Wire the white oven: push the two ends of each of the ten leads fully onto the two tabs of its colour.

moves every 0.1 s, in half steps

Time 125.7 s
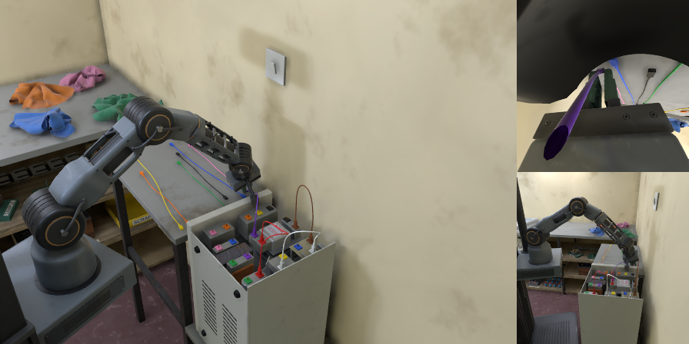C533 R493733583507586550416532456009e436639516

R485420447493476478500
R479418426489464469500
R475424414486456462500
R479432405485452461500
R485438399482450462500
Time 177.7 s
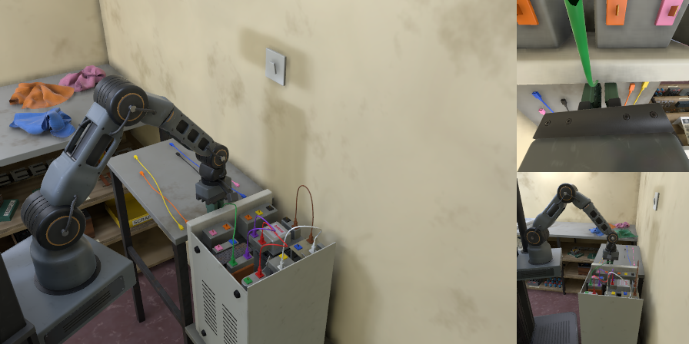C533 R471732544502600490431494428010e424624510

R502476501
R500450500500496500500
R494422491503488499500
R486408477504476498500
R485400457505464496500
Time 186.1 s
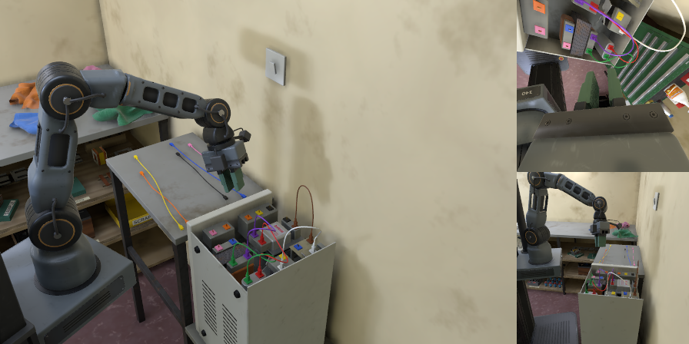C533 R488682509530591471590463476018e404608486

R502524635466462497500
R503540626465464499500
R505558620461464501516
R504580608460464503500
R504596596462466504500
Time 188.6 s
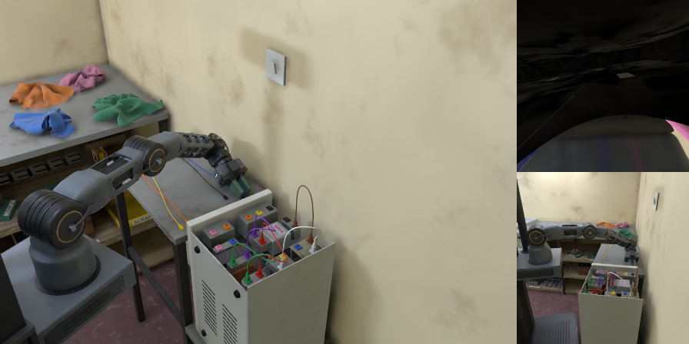C533 R493737578558548434575499566018e424682544

R500504500501500503482
hold
hold
R500504500500500500500
hold
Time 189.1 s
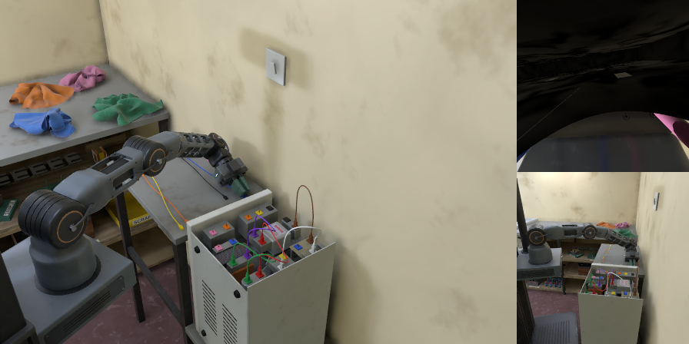C533 R493737579558548434575499566010e424682544

hold
hold
hold
R499478497502500501500
R500450493508502498500
R509426479527508489500
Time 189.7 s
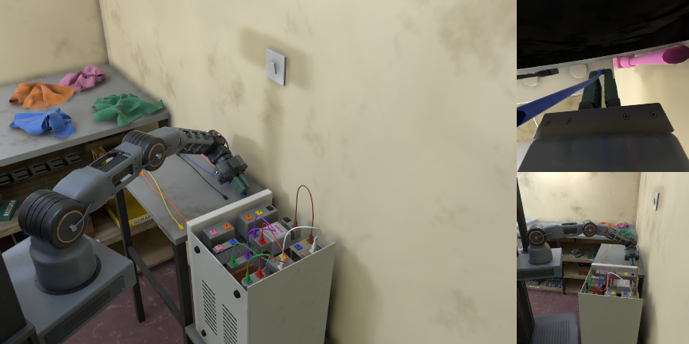C533 R493732578558550435575497566009e424675543

R517422463544514484500
R522420452555520481500
R522422448560524482500
R527436441560526484500
R535448432561526487500
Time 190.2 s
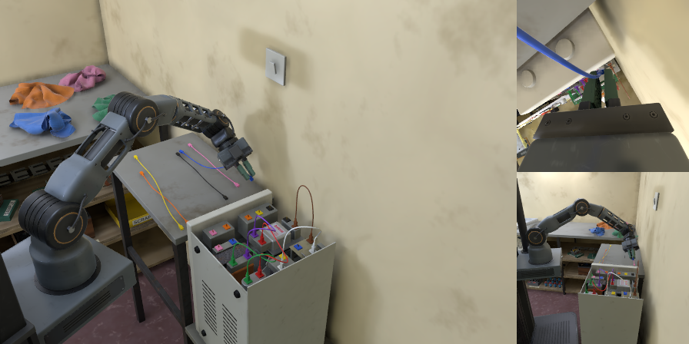C533 R498713566558567454581458540009e424641529

R540464424560528489500
R544472419559530491500
R545478417558532495500
R546480415559534498500
R546480415558536502500
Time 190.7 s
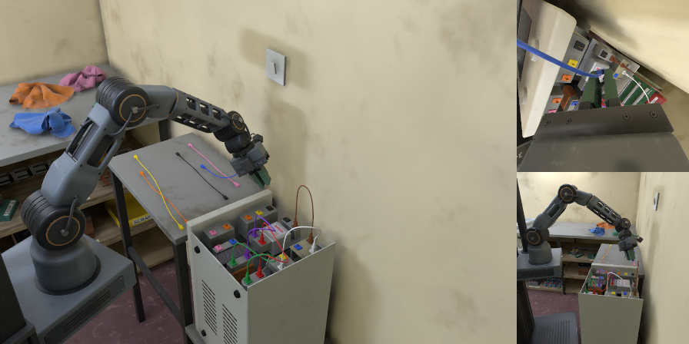C533 R510705544554582480582444488009e425624508

R546478415556536506500
R546478415555536507500
R546478415554538509500
R546478415553538513500
R545482417553538518500
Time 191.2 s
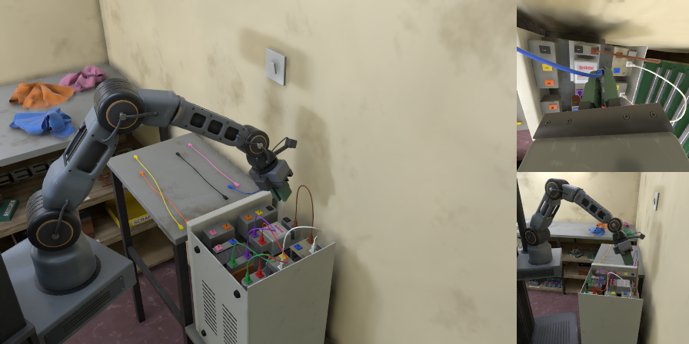C533 R522700521545589507572469438009e428619492

R543504420549536520500
R540534428542532520500
R526572453526522512500
R513596477511510505500
R502588494
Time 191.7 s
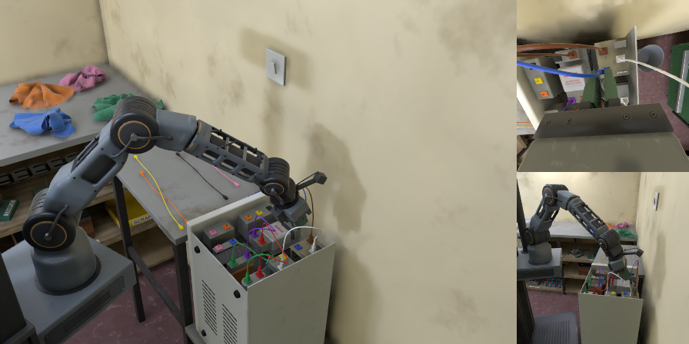C533 R530712506537590525557500418009e438626483

R501564498
R499532497
R498512499
hold
hold
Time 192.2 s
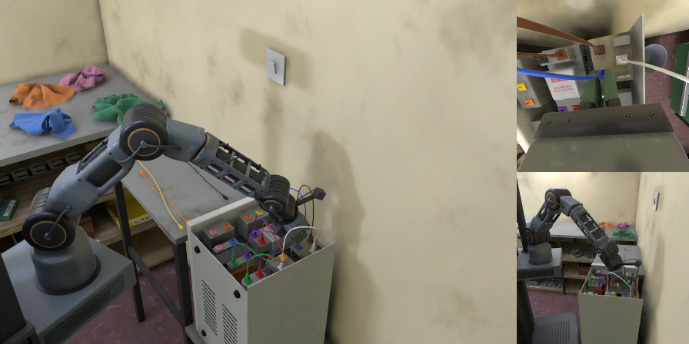C533 R530721505537590525557500418009e442630483

hold
hold
R502498501
R501498503
R499498502
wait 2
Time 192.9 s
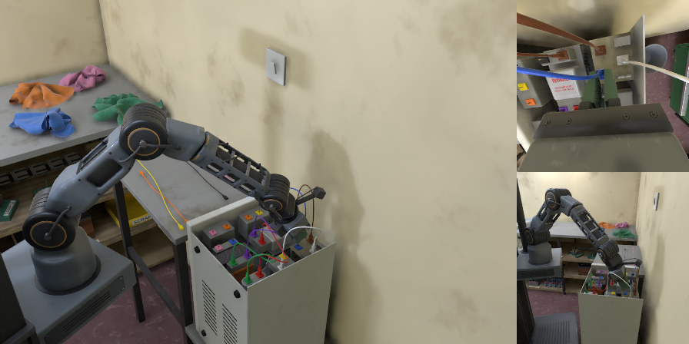C533 R530720505537590525557500418009e442630484

hold
R493512496499500502507
R487522491
R485524490
R488520492
R493516496
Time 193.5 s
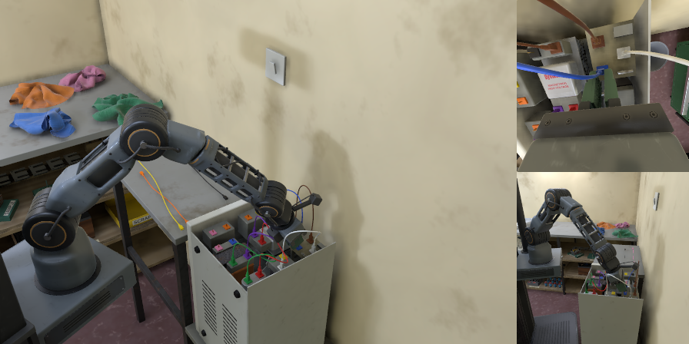C533 R527725504536590525557500418009e442630483

R497514498
R500510500
R500506500498500503500
R497502498490500515500
R492500497482500527500
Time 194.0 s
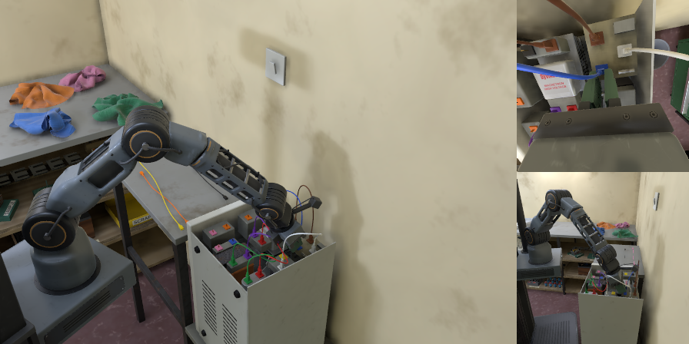C533 R527726504532592523557500418010e443631484

R491500496478500533500
R492498495478500533500
R495500497486500522500
hold
R497502498
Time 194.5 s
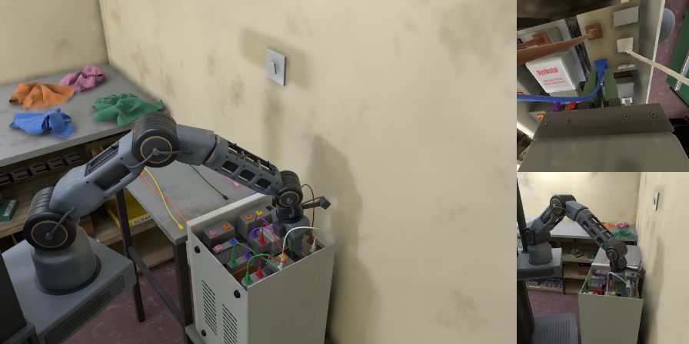C533 R526726503513599510557500418010e446636486

hold
hold
R499502502499500502490
R501502503
hold
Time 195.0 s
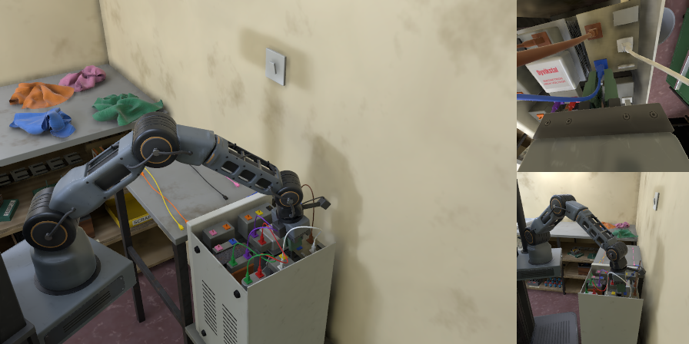C533 R526726503513599509557500418009e447636486

hold
R502502501
hold
hold
R502508501499500502500
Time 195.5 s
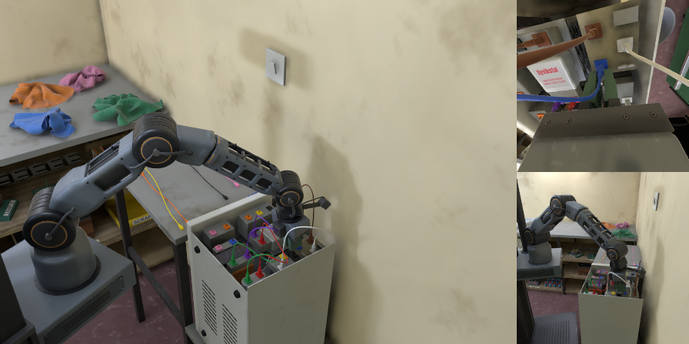C533 R526726503513599509557501418009e447636486

R502514501498500503500
R502520501495500504500
R502526501495500504500
R502530501497500505500
R502534501
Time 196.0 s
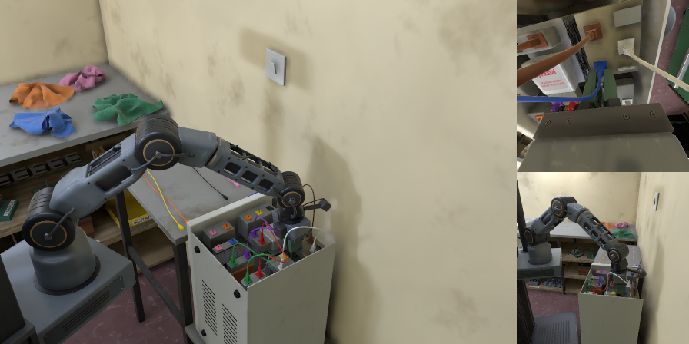C533 R526727503511599507557500418009e448638487

hold
R502528501
hold
hold
R500522500
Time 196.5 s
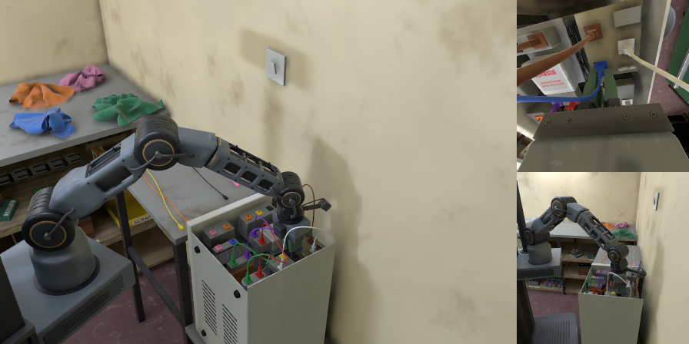C533 R526727503511599508557500418009e448638487

R500516500
R500508500
R500502500498500503510
R500502500499500502509
hold
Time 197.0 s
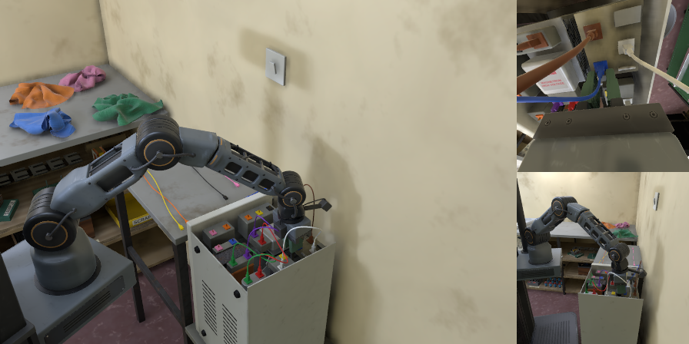C533 R526727503510599507557500418018e448638487

R500502500
R498496499
R489486495
R481474492
R478468497
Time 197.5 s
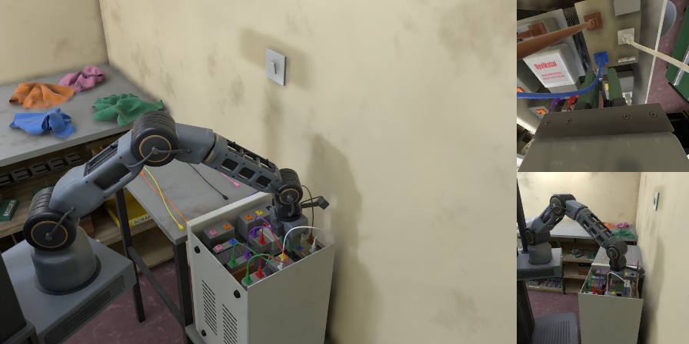C533 R524724502510599507557500418018e446635486

R479472503
R487484506
hold
hold
hold
hold
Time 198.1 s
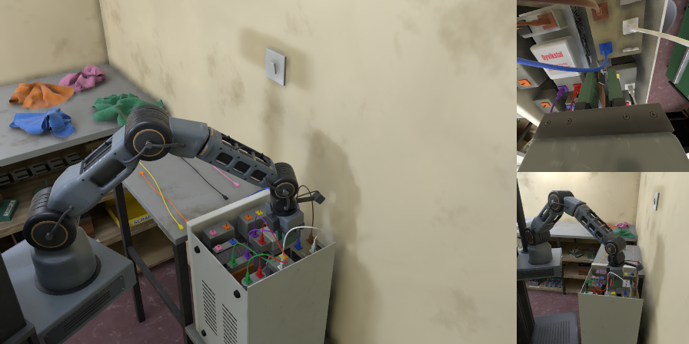C533 R521721502510599507557500418018e443632486

R498476499500500500520
R498446499
R498414499
R498392499502502501500
R501376498502510504500
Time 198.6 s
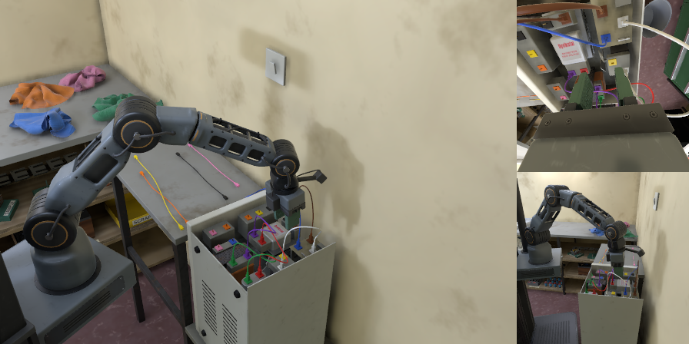C533 R521701502510599507556501417038e438626485

R497374505503522507500
R484404535504536512500
R469444573506544516500
R458496601503546517500
R450534613503542514500
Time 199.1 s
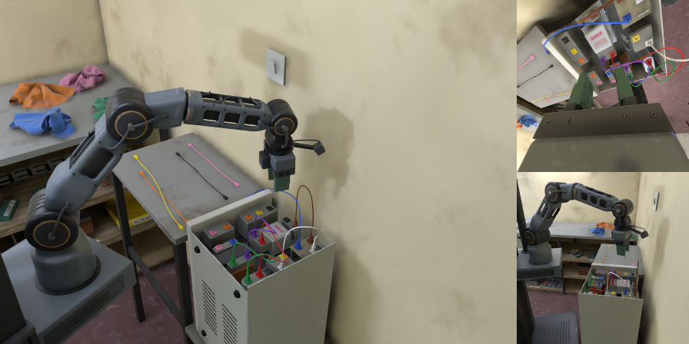C533 R514686518501600509523508403038e433623489

R448554616503538514500
R448554616503538514500
R449560615501538513500
R450566613501538513500
R452572610500538514500
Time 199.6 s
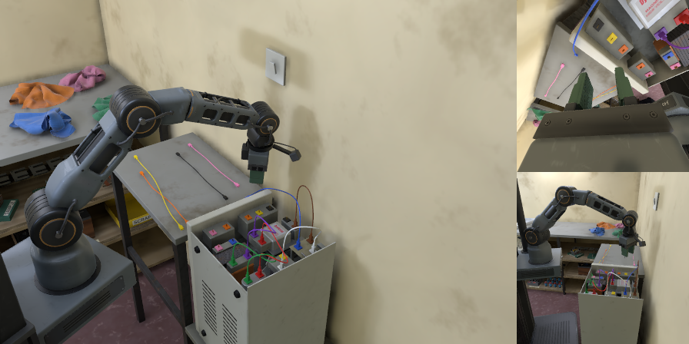C533 R501702549493599511488511401038e433627502

R454572606500538514500
R452568610500538514500
R452560610498538513500
R458562594498536513500
R468568570500534512500
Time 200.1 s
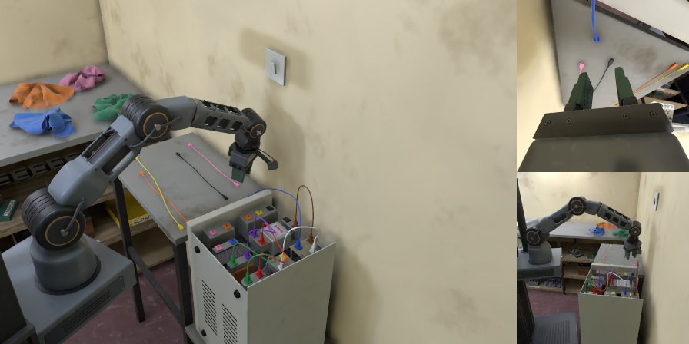C533 R489719576485598514455505411038e435639517

R482564538499526509500
R494554513498518506500
R499530502
R501510498
hold
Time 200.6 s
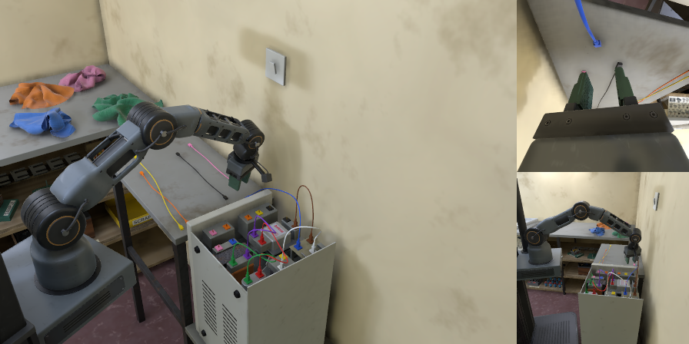C533 R487728579483597515445503417038e437646521

hold
hold
hold
R507518497498502499480
R514536493496504495500
R517542492494504494500
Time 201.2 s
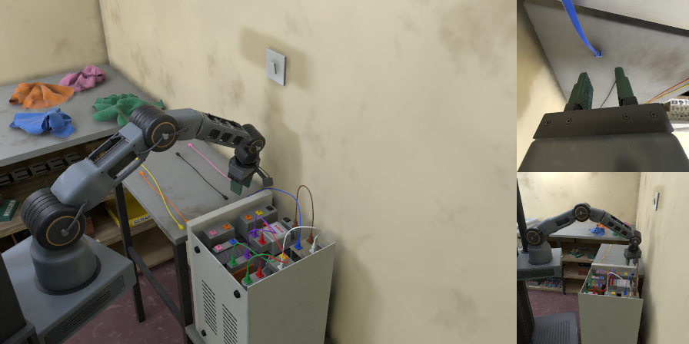C533 R489733578485598513444503417038e438648522

R516534494496502495500
R513524494
R509518494
R505508496
hold
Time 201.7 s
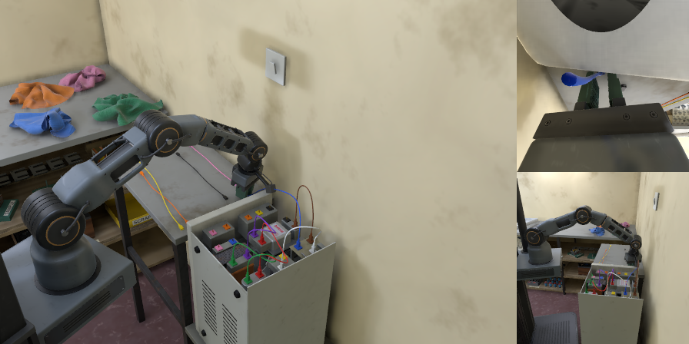C533 R492738577487598512443502418018e440652522

hold
R500500500498500499482
hold
R500500500500500500500
hold
hold
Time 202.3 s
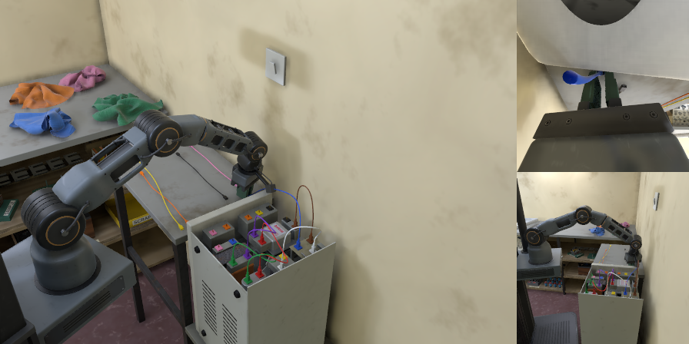C533 R492738577487598512443502418010e440652522

hold
hold
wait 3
R501476498
R502448494501498498500
R500422478504486491500
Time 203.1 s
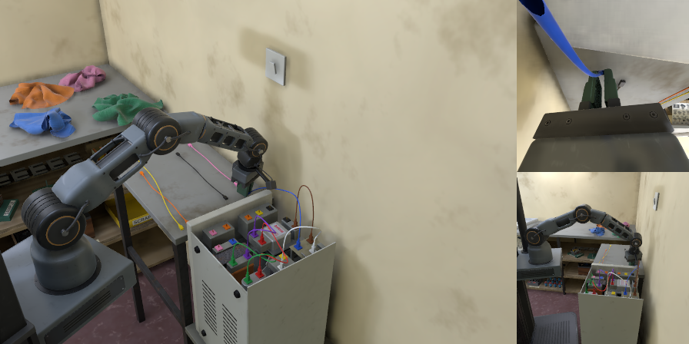C533 R492733576487598512444503417009e439649521

R497412457507472483500
R492410435510460473500
R489420419511452469500
R490444402507448467500
R492466392504446464500
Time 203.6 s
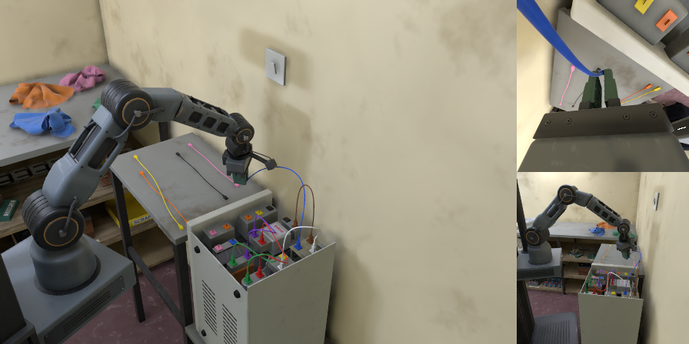C533 R490713558506598519480520404009e426624506

R491484382501448462500
R489494378499448461500
R490500376497450460500
R491502382494452462500
R492512406492462468500
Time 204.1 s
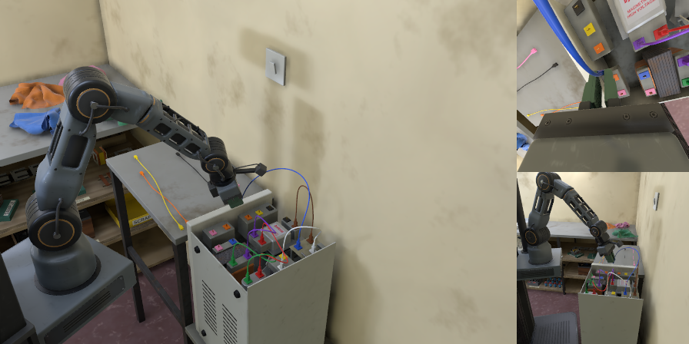C533 R487710527529592526532516407009e413611488

R495524435493470474500
R497532450494474480500
R497532457495478482500
R499530466494482484500
R499528473494486487500
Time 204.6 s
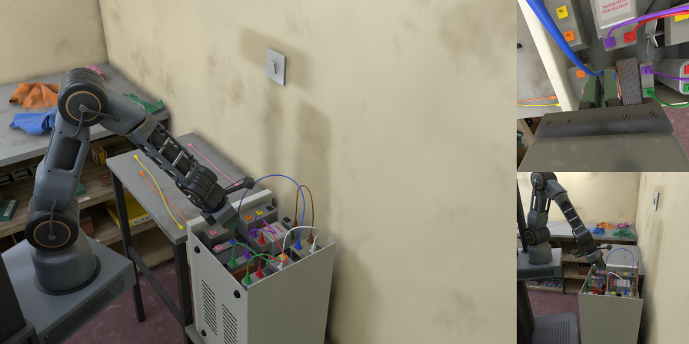C533 R486717513540587529554504416009e413610484

R498518484495492492500
hold
hold
hold
hold
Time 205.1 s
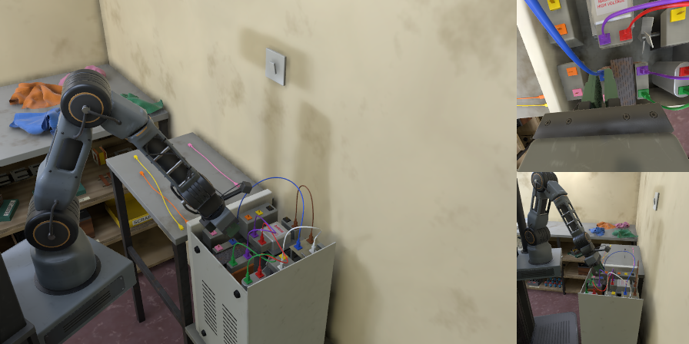C533 R486720511542586529557500418009e414611484

hold
R493510496500500500507
R488520492
R487524491
R490520493499498502500
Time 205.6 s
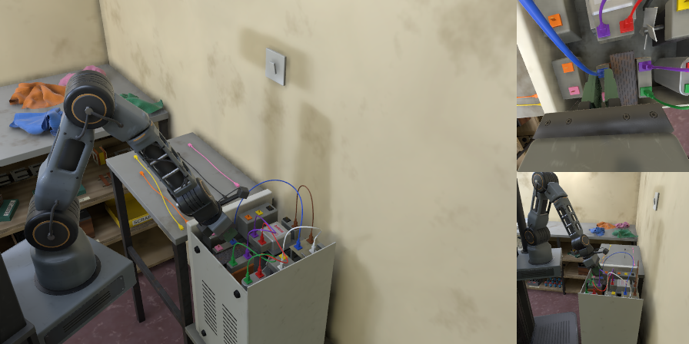C533 R484724510542586529557500418009e416611484

R493518496
R497514498
R500510500
R500506500
R497502501497500505500
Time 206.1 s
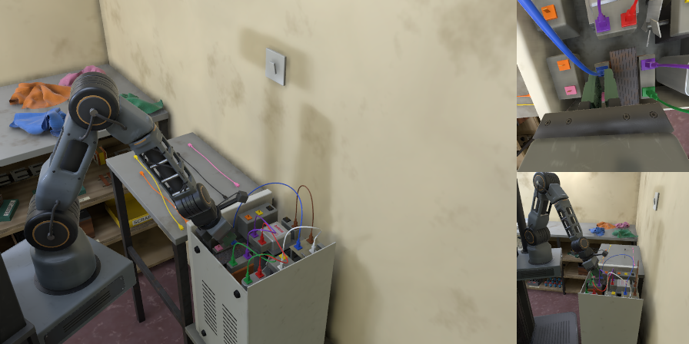C533 R483726510541586529558500418009e418612484

R496502499493500510500
R496500499491500513500
R494500498491500513500
R494498498490500515500
R492498497490500520500
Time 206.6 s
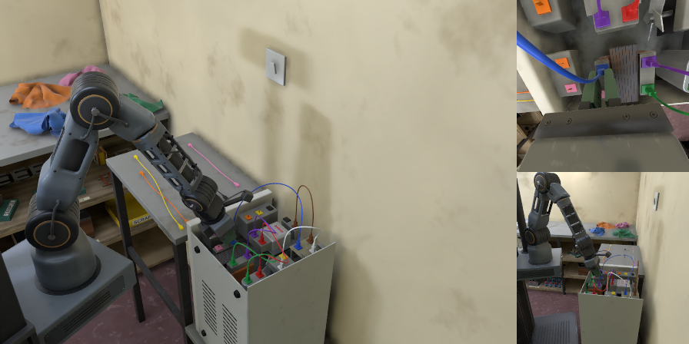C533 R483726509531593522558500418010e418612485

R494496498485500523500
R495496497483500522500
hold
hold
hold
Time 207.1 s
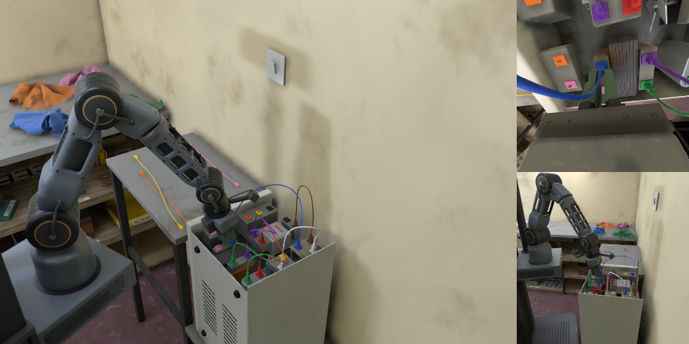C533 R482725509520597514557500418009e419613486

hold
R500500500499500502490
R503500502
hold
hold
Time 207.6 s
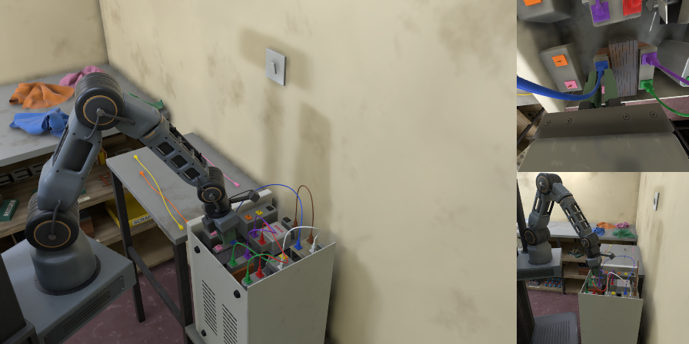C533 R482725509519597513557500418009e420613486

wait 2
R502506501
R502512501
R502518501
R502522501
R502526501
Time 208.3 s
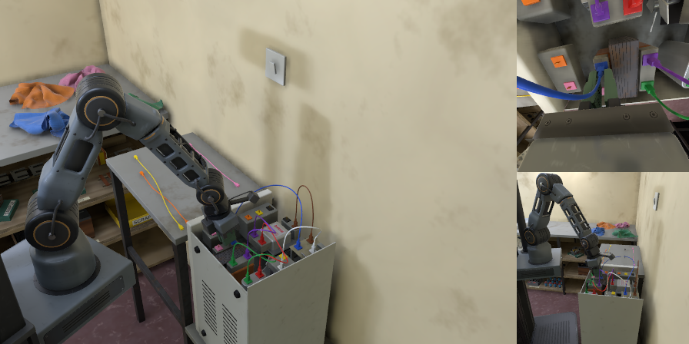C533 R482727509520597514557500418009e421614487

R502528501
R500526500
hold
hold
R500518500
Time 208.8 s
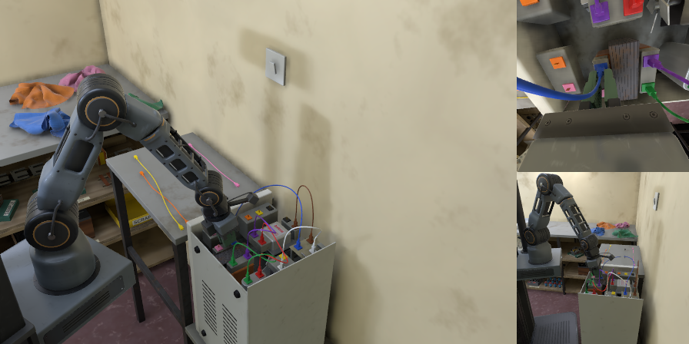C533 R483727509521597514557500418009e421614487

R500512500
R500506500
R500502500499500504510
R500500500501500503509
hold
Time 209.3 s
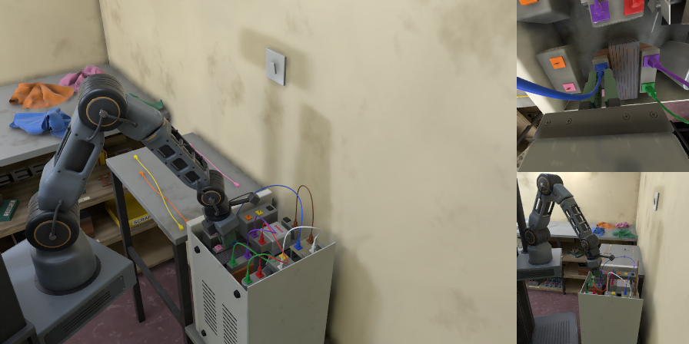C533 R483727509519597514557500418011e421614487

hold
hold
hold
R498496499
R488478492
R478452486
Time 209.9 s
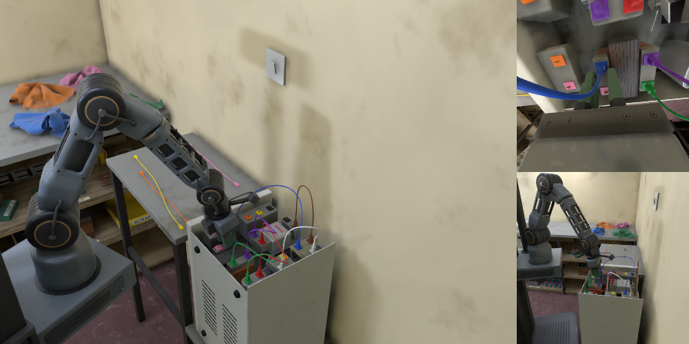C533 R482726508519597514557501418018e419613486

R476416482
R479388484498498499500
R485368490491490496500
R492362497479478491500
R497376515468464486500
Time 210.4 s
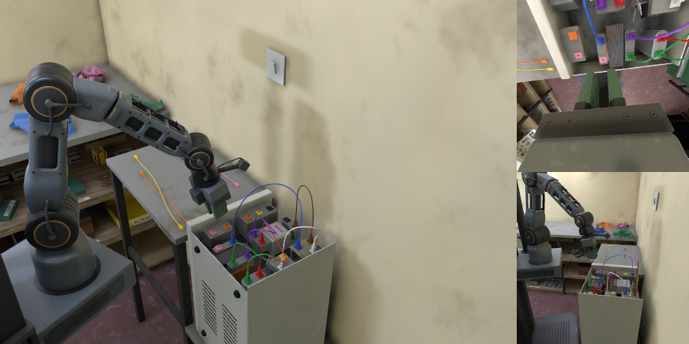C533 R477696505522597509563493423018e396605479

R500402536458454484500
R500452577449450486500
R500500613447450489516
R499538629447452494500
R499556626446454495500
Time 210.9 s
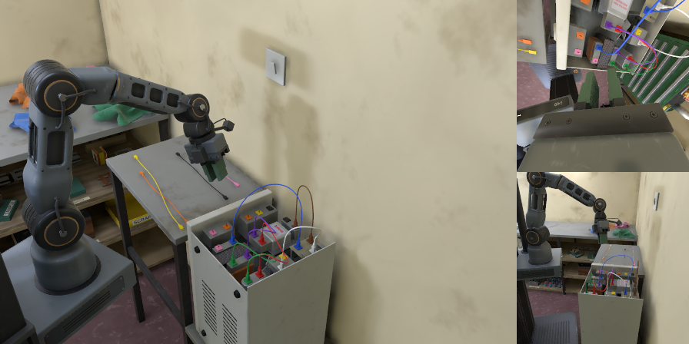C533 R477687526534591478585460467018e400607488

R498568620445456500500
R497576618445456504500
R499582614443458506500
R499582612443462510500
R499584612442464515500
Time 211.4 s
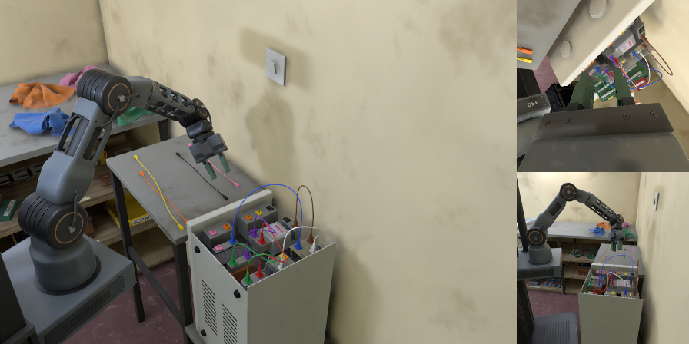C533 R476706557545574450589461523034e414626521

R500584610441466517500
R501584589443470518500
R504584563449476517500
R510572525461484515500
R510558499472490513500
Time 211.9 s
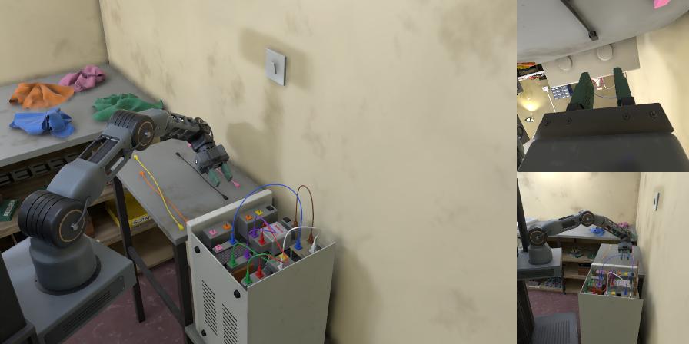C533 R477727578550552430584494555034e418664544

R507532490486494507500
R503512495
hold
hold
hold
hold
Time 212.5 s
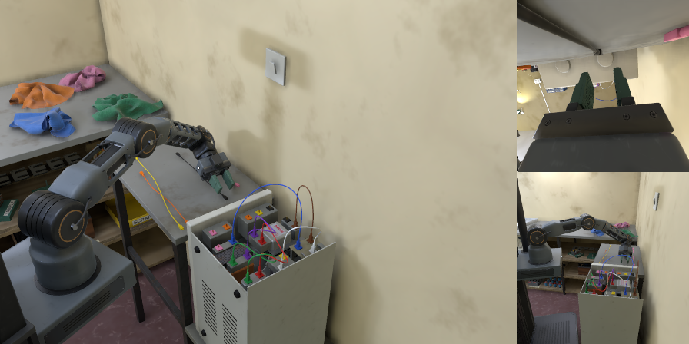C533 R478731576550549428582500557034e419668545

R500512500500500500484
R502524501
R502528501
R502520501
R500516500
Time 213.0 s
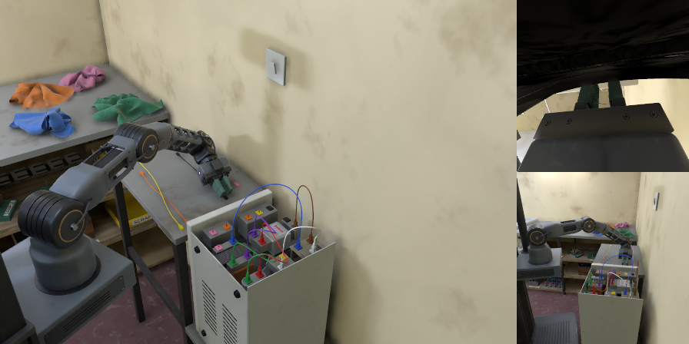C533 R478736577550549428582500557018e419672546

R500512500
R500508500
hold
hold
R500502500500500500482
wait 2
